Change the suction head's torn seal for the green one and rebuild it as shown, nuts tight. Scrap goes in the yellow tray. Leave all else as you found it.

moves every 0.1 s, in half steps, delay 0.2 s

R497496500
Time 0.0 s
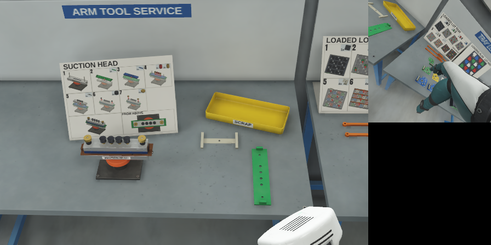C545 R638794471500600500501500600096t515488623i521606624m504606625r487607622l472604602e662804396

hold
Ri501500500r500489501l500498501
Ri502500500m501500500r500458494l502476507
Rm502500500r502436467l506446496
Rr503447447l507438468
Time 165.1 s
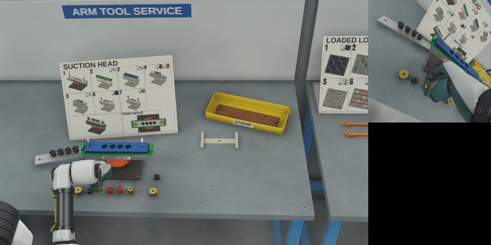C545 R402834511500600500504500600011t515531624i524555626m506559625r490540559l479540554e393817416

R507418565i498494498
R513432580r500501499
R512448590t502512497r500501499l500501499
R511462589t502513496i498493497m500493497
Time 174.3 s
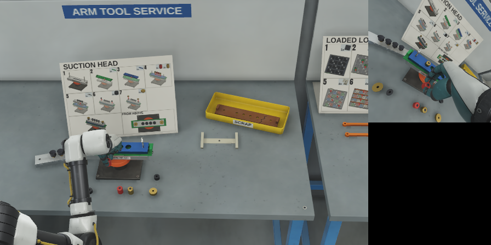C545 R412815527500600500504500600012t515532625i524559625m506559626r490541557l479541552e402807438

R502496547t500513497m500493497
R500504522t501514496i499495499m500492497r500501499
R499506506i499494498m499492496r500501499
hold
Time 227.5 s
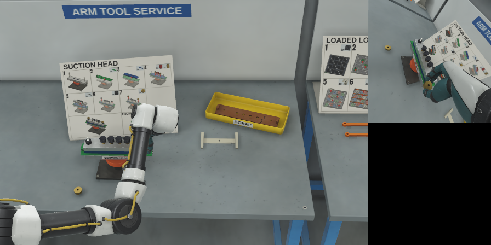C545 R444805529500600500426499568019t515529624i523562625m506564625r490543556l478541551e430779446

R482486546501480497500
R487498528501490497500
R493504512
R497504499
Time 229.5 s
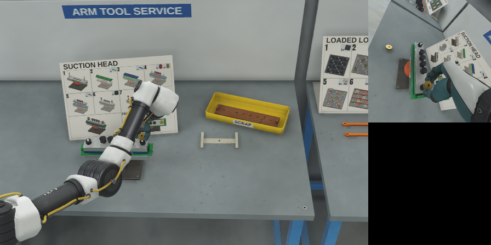C545 R441808539500600500416500554019t515529624i523562625m506564625r490543556l478542550e420770463

hold
hold
hold
hold
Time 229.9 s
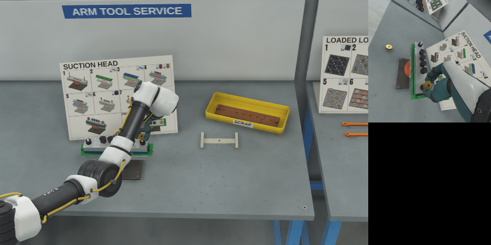C545 R441808539500600500416500554019t515529624i523562625m506564625r490543556l478542550e420770463

R497496495
hold
hold
hold
R497498495
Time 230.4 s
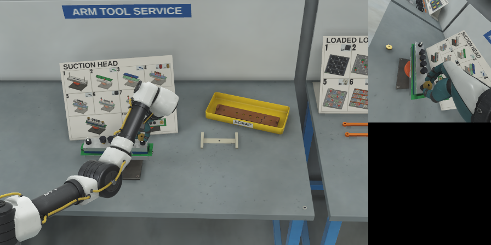C545 R441808539500600500416500554019t515529624i523562625m506564625r490543556l478542550e420770463

R497502495t501515496i499493498m500493497
R498504497
R498502497500504500500
R498498497500528500500
R498498497499552498500
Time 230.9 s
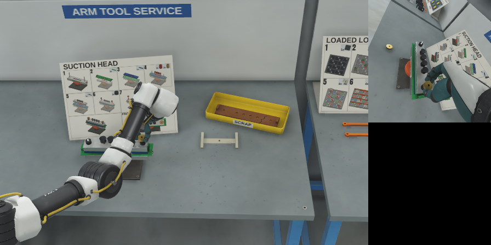C545 R441809539500600500416500554019t515529624i523562625m506564625r490543556l478542550e420771462

R498498497500566500500
R499498496500580500500
R501500497500590500500
R499498498500566500500
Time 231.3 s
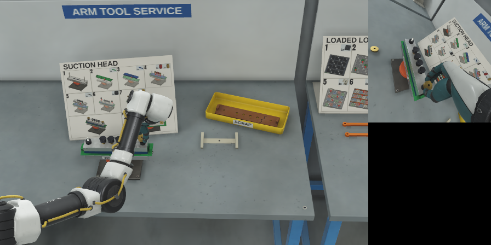C545 R440809539500600500443500582019t514530624i524562625m507565625r490543556l478542550e423783450

hold
hold
R499498496500502500500
hold
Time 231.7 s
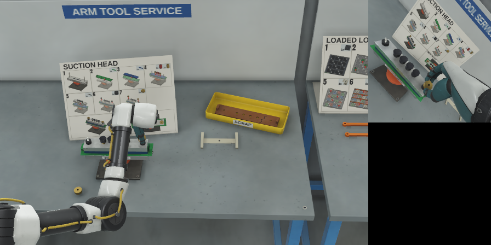C545 R440809539500600500476500597019t514530624i524562625m507565625r490543556l478542550e422788446

hold
Rt502511497i499494498m499492498
Rt501505499i500497499m500497499
Rt500499500i500501500m500501500
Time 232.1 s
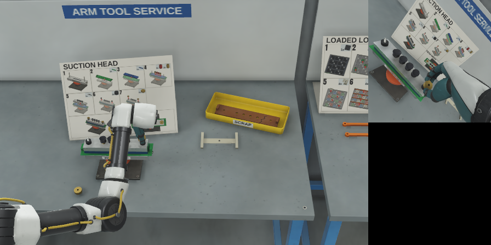C545 R440809539499600500477499597019t514530624i524562625m506565625r490543556l478542550e423788446

Rt500497500i500503500m500503500
Rt500495500i499504500m500504500
Rt500486500i500515500m500514500r500498504l501498502
Rt501476500i501530498m500526499r500499504l500498505
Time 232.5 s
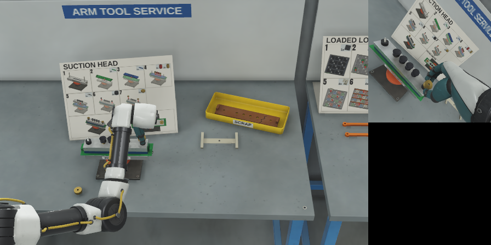C545 R441809539500600500477500597025t514527624i524566626m506568625r490543556l478542550e423789445

Rt501468500i499534499m500532500r500498507l500499504
Ri499521500m500521500l500499506
Ri499509500r500500504
R496496501r500500502l501499504
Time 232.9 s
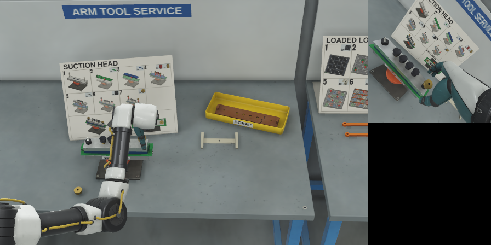C545 R441809538500600500477500597089t515496625i524600625m507600626r490541562l478540555e423789445

R491498523500494500500r500500502
R484500552499486498500
R471498553499488498500
R460496537502494499500r500499501
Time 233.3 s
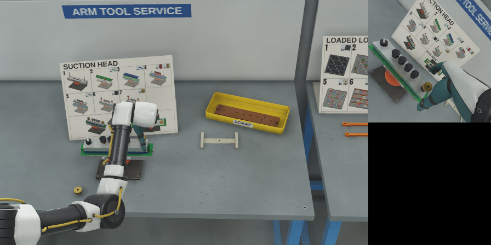C545 R439810544500600500473500596094t515492624i523601625m507601626r490541565l479539559e418786452

R467496530
R480496535t500505501
R496496541t499508502
R511496538t495509502
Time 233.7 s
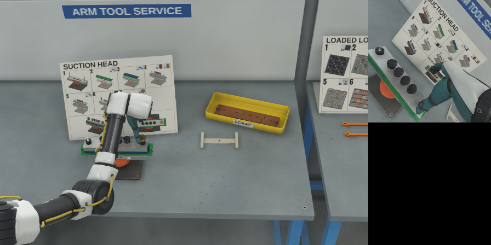C545 R433810552500600500470500595096t519486623i523601625m507601626r490540566l479539559e411783460

R527496518t493507502
R536496493t492504501
R529496468t499499500
R518496454t499495499
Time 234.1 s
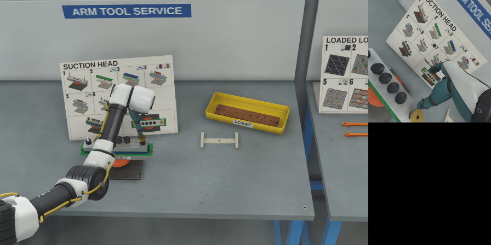C545 R438810557500600500470500595089t515498626i523601625m507601626r490540566l479539559e411777465

R501496451t502491498
R483496456t505488497
R466496477t508490498
R459498503t507495499
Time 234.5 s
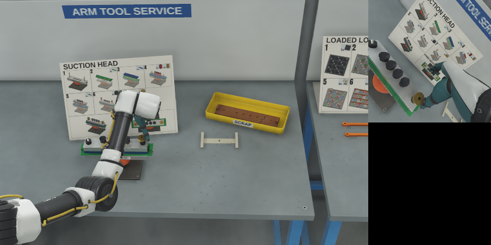C545 R440810548500600501470500595093t510493624i523601625m507601626r490540566l479539559e416784456

R467498527t502500500
R481498539t499503501
R498496540t497506502
R513496534t495507502
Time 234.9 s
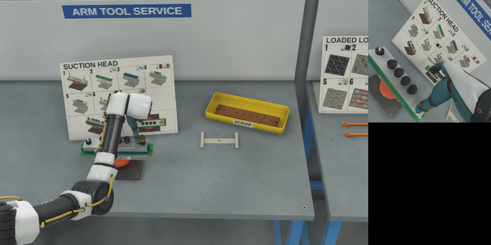C545 R433810552500600500470500595096t519487623i523601625m507601626r490540566l479539559e411783460

R527496515t492507502
R537496490t491504500
R529496468t497500500
R519496456t498495498
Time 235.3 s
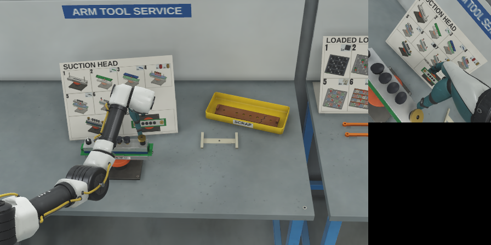C545 R438810557500600500470500596088t516498626i523601625m507601626r490540566l479539559e411777465

R501496451t500490497
R484496455t504488497
R467496476t507488497
R458498502t508493498
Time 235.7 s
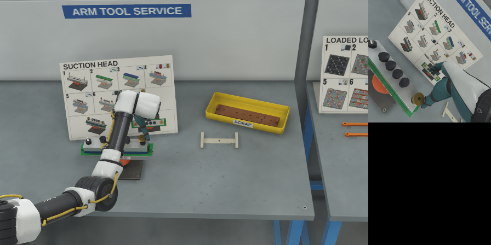C545 R440810548500600501470500595092t508495624i523601625m507601626r490540566l479539559e416784456

R466498525t503499500
R480498538t501503501
R498496540t499506502
R515496536t496508503
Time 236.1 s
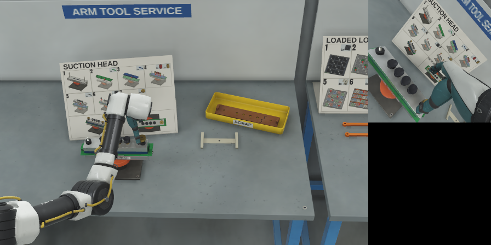C545 R433810552500600500470500595096t519486622i523601625m507601626r490540566l479539559e411784460

R527496515t493508502
R535496491t490505501
R529496468t496501500
R520496455t496495499
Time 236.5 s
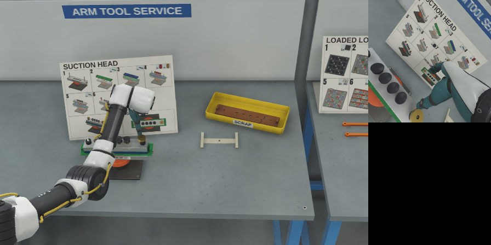C545 R437810557500600500470500596088t517498626i523601625m507601626r490540566l479539559e411778465

R503498450t498489498
R483498453t504487498
R467496476t507489498
R461496502t509494499
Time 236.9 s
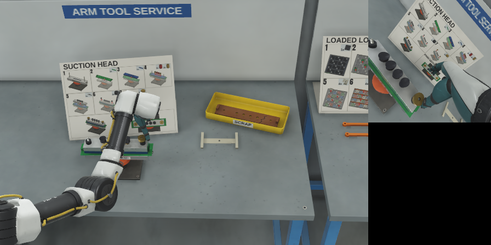C545 R440810548500600501470500595093t508494624i523601625m507601626r490540566l479539559e416784456

R466498525t504499500
R480500538t502502501
R497496543t500506502
R513496537t497507502
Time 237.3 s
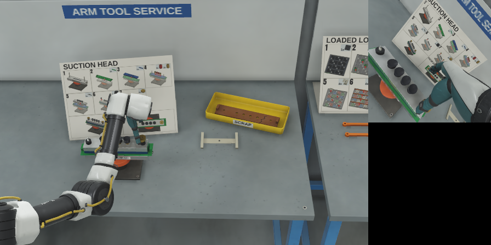C545 R433810552500600500470500595096t519486623i523601625m507601626r490540566l479539559e411784460

R514496522t494508502
Rt491505501
Rt496501500
Rt499499500
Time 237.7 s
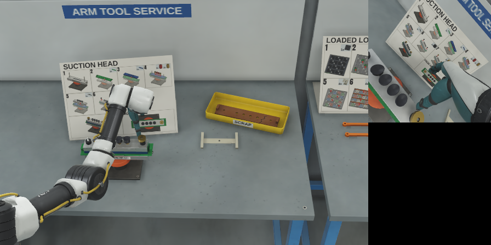C545 R435811558500600500470500596092t516494625i523601625m507601626r490540566l479539559e409778466

R498494497
Rt501499500
R504496495
R517496486
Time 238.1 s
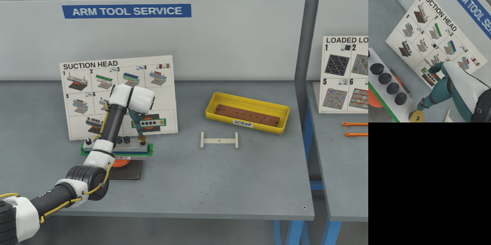C545 R435810558500600500470500595093t514493625i523601625m507601626r490540566l479539559e410778465

R527496475
R525498462t498496499
R515500451t497491497
R494502448t500484496
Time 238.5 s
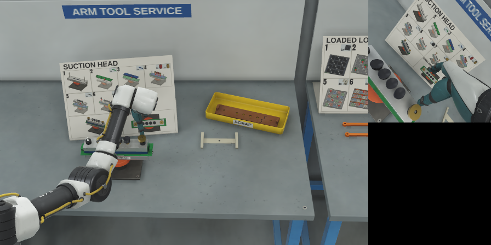C545 R439810555500600501470499595082t514505627i523601625m507601626r490540566l479539559e413779462

R474498462t506483496
R461498488t508489498
R462496516t503499500
R473498535t501504501
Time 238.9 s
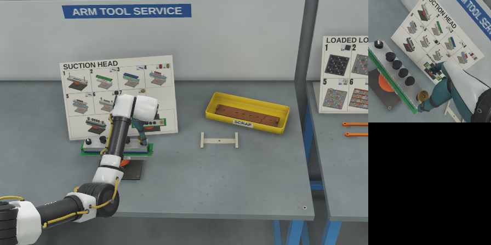C545 R437810547500600501470499595096t515488623i523601625m507601626r490540566l479539559e415786455

R487498542t500506502
R505496540t497507502
R522496526t494508502
R533496502t492506501
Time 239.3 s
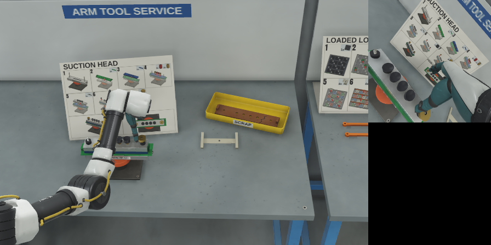C545 R433811555500600500471500596096t521490624i523601625m507601626r490540566l479539559e410781463

R534496479t496502500
R525496462t497498499
R513498451t497492498
R491498451t501488498
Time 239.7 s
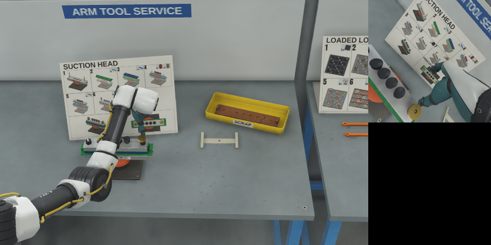C545 R440810554500600501470499595083t512503626i523601625m507601626r490540566l479539559e413779462

R474496462t505487498
R462496490t508491499
R462498516t504498500
R473498535t502502501
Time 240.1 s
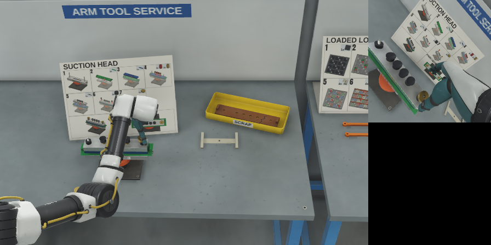C545 R437810547500600501470499595096t514489623i523601625m507601626r490540566l479539559e415786455

R489498541t500506502
R505496540t498509503
R521496527t495510502
R534496504t492507501
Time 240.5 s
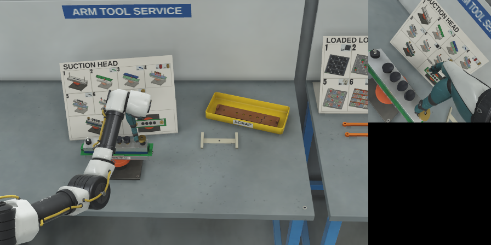C545 R433811555500600500471500596096t521490624i523601625m507601626r490540566l479539559e410781463

R536496478t494502500
R525496462t498497499
R511498452t498491498
R491498451t502487498
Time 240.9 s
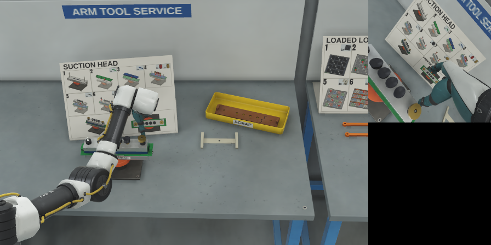C545 R440810554500600501470499595083t512503626i523601625m507601626r490540566l479539559e413779462

R480496460t506486498
R481496479t508491499
R491496494t503499500
Rt501503501
